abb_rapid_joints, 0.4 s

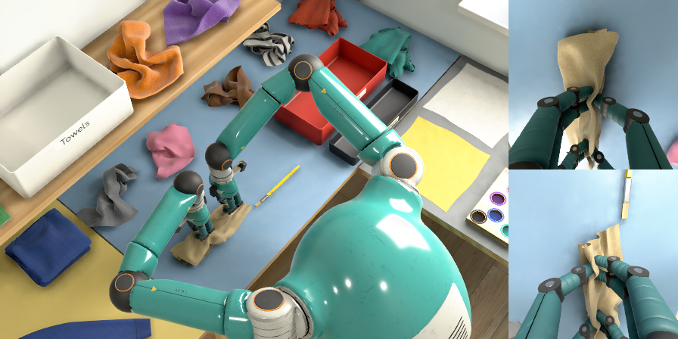R joints 136 41 -112 101 -72 58 80, 474 -25 41, 0 -1 -100, -100 2 0, 0, tips 0 -6 144, 12 9 145, -12 7 146. L joints 99 52 -67 108 -97 91 77, 477 87 42, 1 -1 -100, 100 -1 1, 0, tips 0 7 143, 12 -8 145, -12 -8 146. Torso joints 365. Base. Camera -264 627 1614, 39 -41 -82, -76 -65 -4
T_ROB_R: MoveAbsJ [136.1,41.0,-112.3,101.4,-72.2,58.4,79.7], vmax, fine, tool0;
T_ROB_R: g_MoveTo 0.0;
T_ROB_R: Set_thumb [0.0,-6.2,144.0];
T_ROB_R: Set_index [11.5,8.5,145.4];
T_ROB_R: Set_middle [-11.5,7.3,145.6];
T_ROB_L: MoveAbsJ [99.5,51.9,-66.7,108.2,-97.4,91.1,77.1], vmax, fine, tool0;
T_ROB_L: g_MoveTo 0.0;
T_ROB_L: Set_thumb [0.0,6.5,143.5];
T_ROB_L: Set_index [11.5,-7.9,145.0];
T_ROB_L: Set_middle [-11.5,-7.5,145.6];
Set_torso [365.1];
Set_base [0.0,0.0,0.0];

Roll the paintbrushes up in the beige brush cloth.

T_ROB_R: MoveAbsJ [137.5,40.9,-113.8,103.8,-72.4,56.6,81.7], vmax, fine, tool0;
T_ROB_R: Set_thumb [0.0,-1.3,141.8];
T_ROB_R: Set_index [11.5,3.6,143.5];
T_ROB_R: Set_middle [-11.5,2.7,143.7];
T_ROB_L: MoveAbsJ [99.0,52.4,-66.7,110.5,-97.8,91.1,78.9], vmax, fine, tool0;
T_ROB_L: Set_thumb [0.0,2.9,142.1];
T_ROB_L: Set_index [11.5,-4.6,143.8];
T_ROB_L: Set_middle [-11.5,-4.3,144.1];
Set_torso [363.4];
